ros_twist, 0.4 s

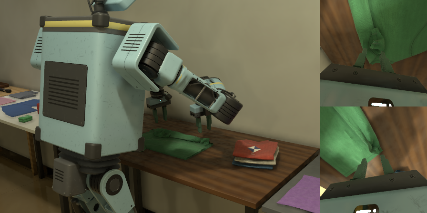R 470 -138 869, 11 1 -99, 92 -38 10, 40. L 463 118 872, 12 0 -99, -91 39 -11, 37. Base. Camera -862 -1069 1408, 72 65 -26, 66 -75 -5

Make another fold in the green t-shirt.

right_twist: {linear: {x: 0.030, y: -0.003, z: -0.057}, angular: {x: -0.04, y: 0.17, z: 0.59}}
right_gripper: {position: 0.040}
left_twist: {linear: {x: 0.036, y: 0.002, z: -0.058}, angular: {x: -0.05, y: 0.19, z: 0.61}}
left_gripper: {position: 0.037}
cmd_vel: {linear: {x: 0.000, y: 0.000}, angular: {z: 0.000}}
